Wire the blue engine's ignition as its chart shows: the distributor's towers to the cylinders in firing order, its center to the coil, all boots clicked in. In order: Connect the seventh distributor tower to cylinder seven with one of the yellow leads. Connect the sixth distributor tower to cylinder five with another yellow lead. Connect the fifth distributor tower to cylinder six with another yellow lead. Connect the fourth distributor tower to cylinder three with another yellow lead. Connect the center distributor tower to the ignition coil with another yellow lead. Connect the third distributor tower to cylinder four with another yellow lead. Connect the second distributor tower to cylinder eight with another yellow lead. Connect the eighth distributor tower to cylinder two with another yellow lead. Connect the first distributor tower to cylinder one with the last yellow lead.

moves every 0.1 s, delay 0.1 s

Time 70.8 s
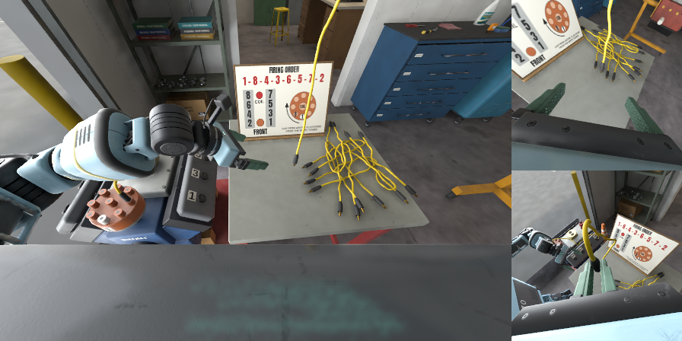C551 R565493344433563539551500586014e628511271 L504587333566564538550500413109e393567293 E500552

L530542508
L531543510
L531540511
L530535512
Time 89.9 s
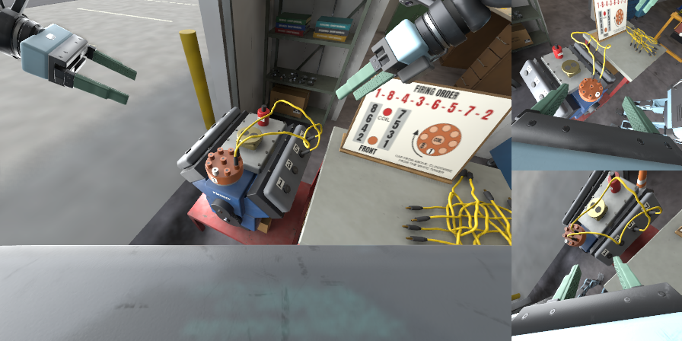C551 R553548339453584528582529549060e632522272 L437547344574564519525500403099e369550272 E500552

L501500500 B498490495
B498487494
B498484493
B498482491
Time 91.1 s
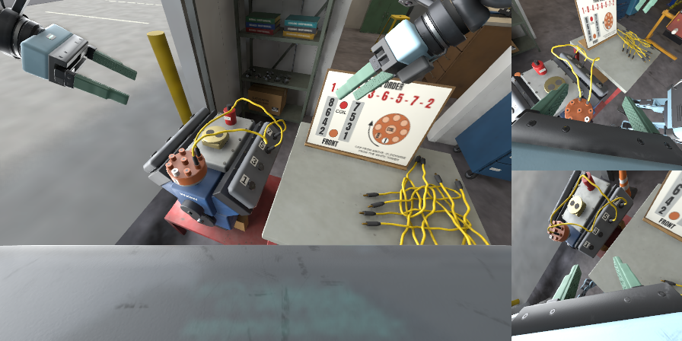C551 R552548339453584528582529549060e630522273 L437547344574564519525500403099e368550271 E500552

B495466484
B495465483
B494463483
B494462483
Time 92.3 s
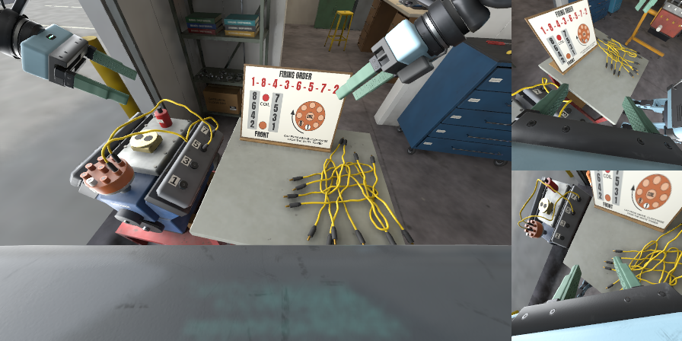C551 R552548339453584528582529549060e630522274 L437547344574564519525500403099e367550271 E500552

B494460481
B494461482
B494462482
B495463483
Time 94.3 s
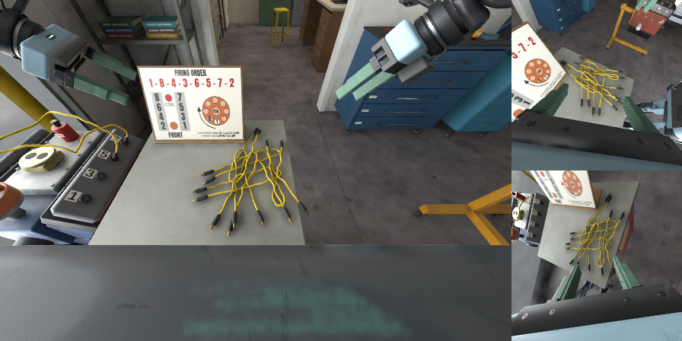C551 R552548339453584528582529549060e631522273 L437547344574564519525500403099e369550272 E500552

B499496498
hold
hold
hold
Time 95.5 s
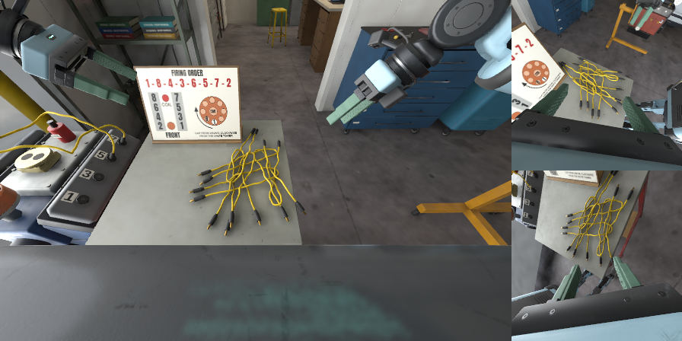C551 R551566336451587506574537556060e631528276 L437547344574564519526500403099e369550272 E500552

R496559489484485498500
R497559489484485498500
R497560489484484497500
R498560489485484497500e474526525
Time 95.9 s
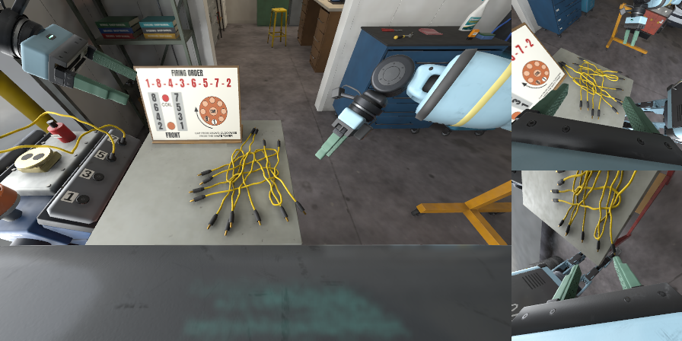C551 R550591332455586475561550561060e625537285 L437547344574564519526500403099e370550272 E500552

R498558489485485496500e470526525
R499557489485485496500e466530524
R498556490485485496500e461533523
R499551492487486495500e460532519
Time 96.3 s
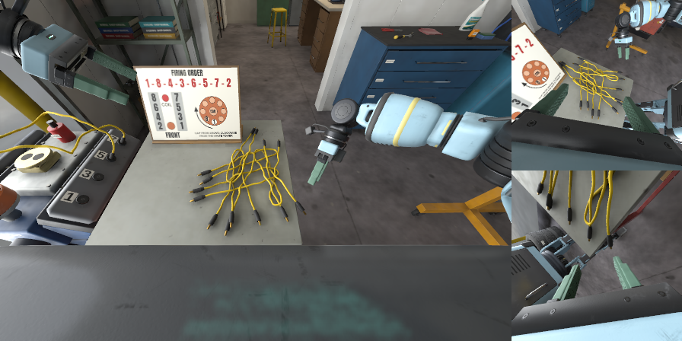C551 R549616327469578446549562561060e612549296 L437547344574564519526500403099e369550272 E500552

R499539493490490496500e467525513
R499525495494494497500e477517507
R500511498498497498500
hold
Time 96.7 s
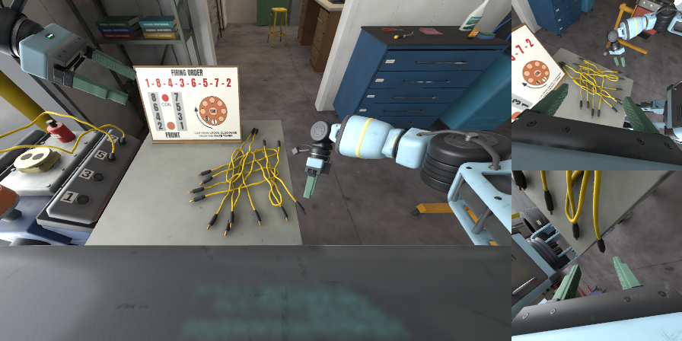C551 R548631325481572433545567559060e598560302 L437546344574564520525500403099e369550272 E500552

hold
R500500500500500500500
R500501500500500501472
R498508497499498502500
R496515493498497504500
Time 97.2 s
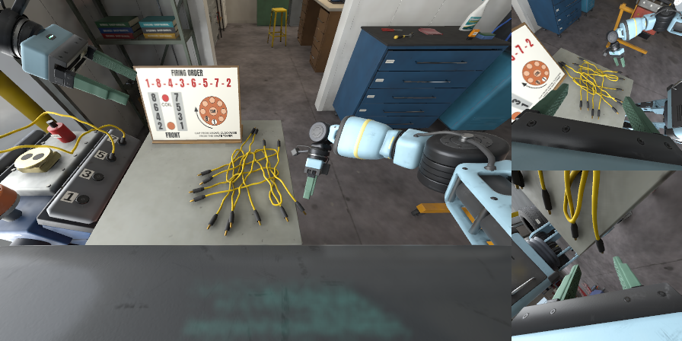C551 R548632325481572433544567559060e597561302 L437547344574564519525500403099e369550272 E500552

R493522490497496505500
R492524489497496506500
R490520490498497504500
R491513492
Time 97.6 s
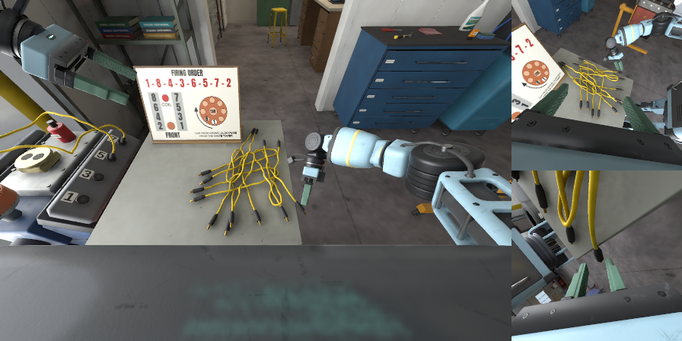C551 R546640321480568429536573559032e594568302 L437547344574564519525500403099e369550272 E500552

R492508495
R494506496
hold
hold
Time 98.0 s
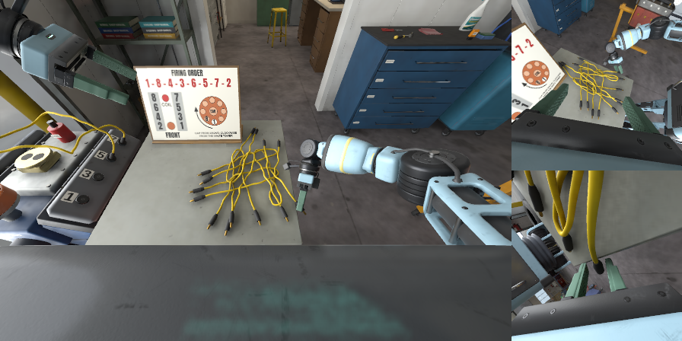C551 R542644319480567429534573559032e592571301 L437547344574564519525500403099e369550272 E500552

hold
R500499500500500500484
R499498499500500500468
hold
R500499500
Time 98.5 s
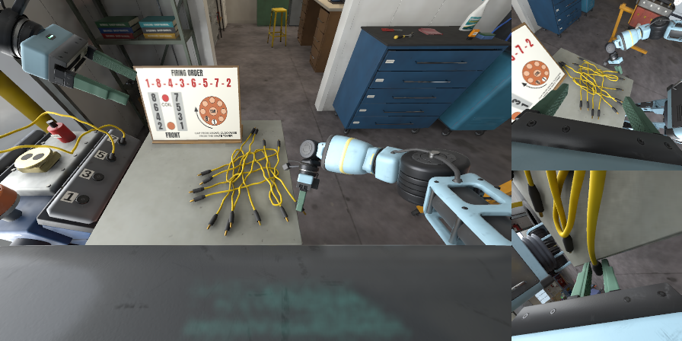C551 R542644318480567429534573559014e592571301 L437547344574564519525500403099e369550272 E500552

hold
hold
hold
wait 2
R500494500 L500500500500500500511
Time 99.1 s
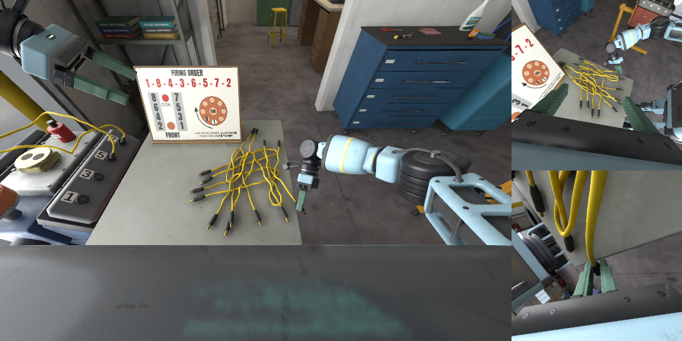C551 R542644318480567429534573559014e592571301 L437547344574564519525500403099e369550272 E500552

R500486500e505489502
R499474501501500501500e510482502
R497466502502501501500e514478501
R493461505505502503500
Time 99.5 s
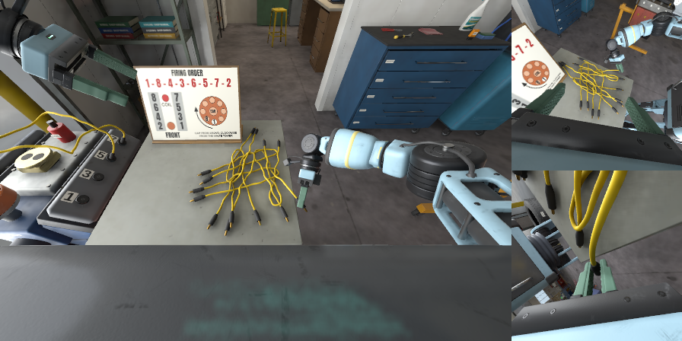C551 R542636319479568429534573560014e595567302 L437547344574564519525500403110e369550272 E500552

R489461507509503504500
R486460509512505505500
R485460510513505506500e520474494
R484459511514505507500e517474494
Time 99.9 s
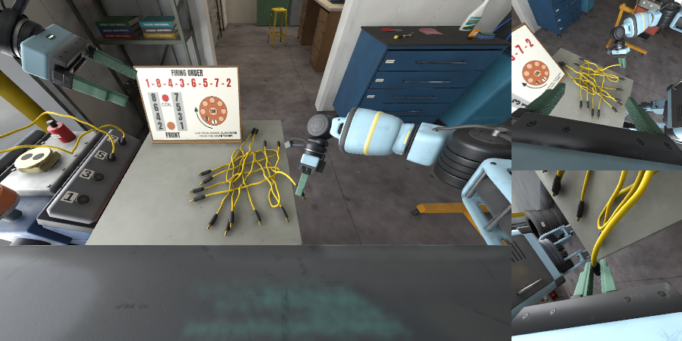C551 R537619322471576441534565568014e603557301 L437547344574564519525500403110e369550272 E500552

R484459512514505507500e516477493
R484459512515506507500e514479493
R484461512514506507500e512480493
R484459512515505507500
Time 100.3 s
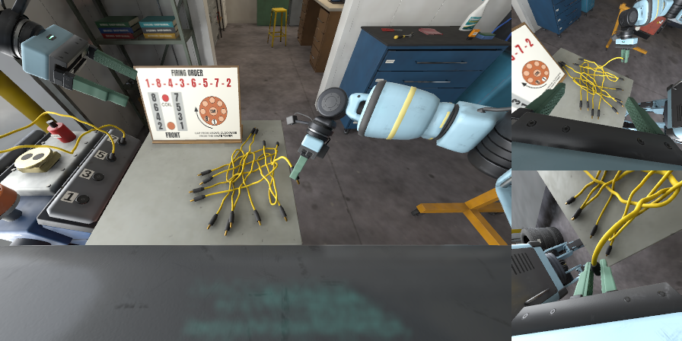C551 R530602326460583461534553578014e609546298 L437547344574564519525500403110e369550272 E500552

R484459511514505506500
R484459512514506506500
R484457512515506507500
R485458512515505507500e506480494
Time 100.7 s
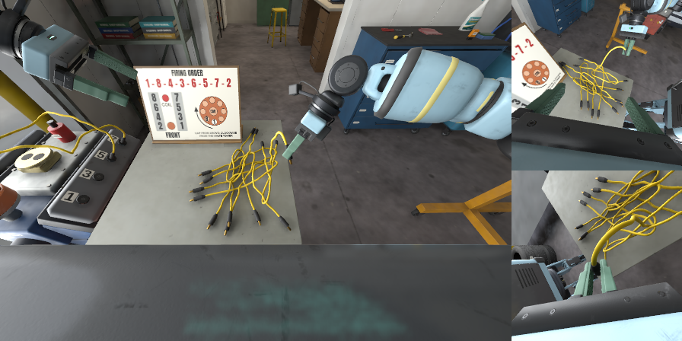C551 R523584332450585482537539584014e612538296 L437547344574564519525500403110e370550272 E500552

R485458512515505507500e503479495
R485458512514505506500e501481496 L500502500
R485457512514505506500e500482496 L500504500
R484457512515506507500e500483496 L500510500
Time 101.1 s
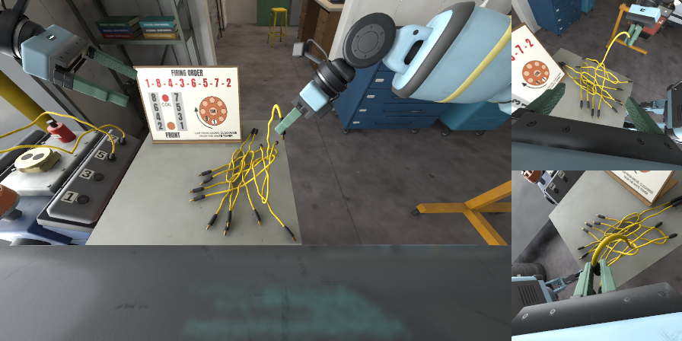C551 R516566336442581504540524588014e614530294 L437547344574564519525500403110e369550272 E500552

R484456511515506507500e499483496 L500513500
R485456511515505506500e498482496 L500518500
R486456511515505506500e496481496 L500520500
R487456510513505506500e496482496 L499525500
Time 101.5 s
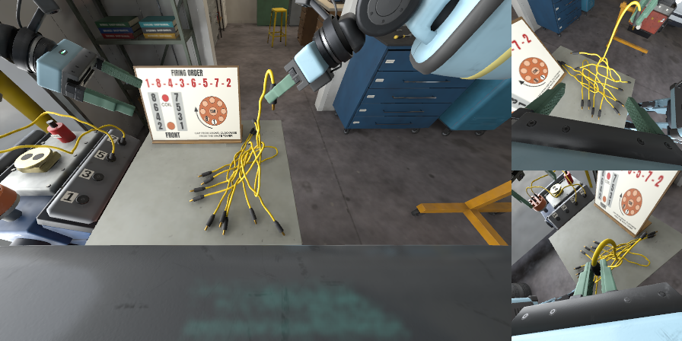C551 R510547341436573526546509588014e613522292 L437554344574564519525500403110e369552270 E500552

R490455508511504505500e495483497 L500526501
R494455506507503504500e494483497 L500529501
R498454503504502502500e493483497 L500528500
R500453501e491482497 L500527500
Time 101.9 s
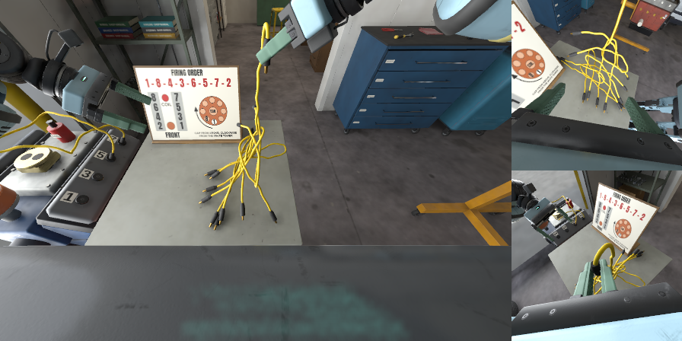C551 R506528344433565538550501587014e610514291 L437565344574564519525500403110e367556267 E500552

R500457501e489483498 L500529500
R500456501e488483498 L500525501
R501455500e488481496 L500522501
R501459500e487483497 L500520500500500501500
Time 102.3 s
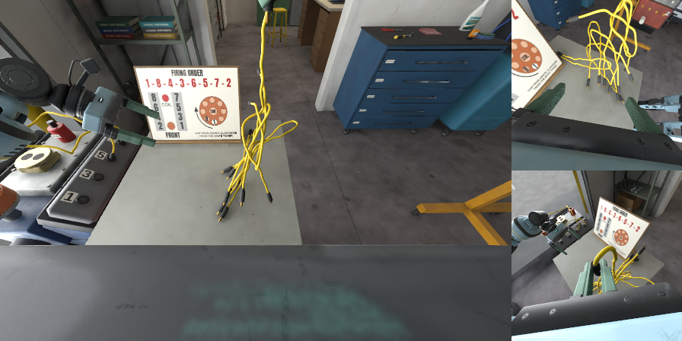C551 R506509344434564538550500586014e605507290 L437577344574564519525500403110e367559265 E500552

R500460500e485482497 L500514500
R500470500e489487497 L500510500
R500480500e493492498 L500507500
R500489500e497496499 L500503501
